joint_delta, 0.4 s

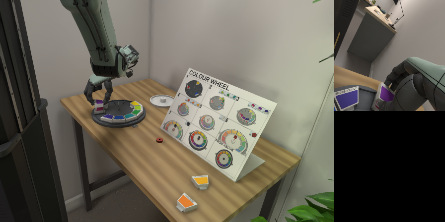R joints -83 29 55 43 -100 -111, 1 512 82, -15 0 -99, -95 -27 14, 35, tips 20 27 148, 31 81 150, 8 81 150, -14 52 67. Torso joints 843. Base. Camera 239 -565 615, 7 88 -47, 100 -5 5

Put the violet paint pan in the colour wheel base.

R491554372445424310485t501516496i499493499m499492498r500500500 B500500500
